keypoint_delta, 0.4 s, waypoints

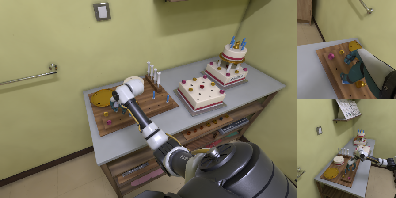R -160 600 528, 1 100 0, -85 1 53, 39, tips 15 20 124, 24 74 125, 7 74 125, -10 40 66, -22 39 59. Base. Head -41 44. Camera 717, 0 70 72, 100 0 0

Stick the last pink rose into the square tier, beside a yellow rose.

R435538471504500511493499489t500501500i500500500m500500500r500500500l500500501 B500500500 E500500
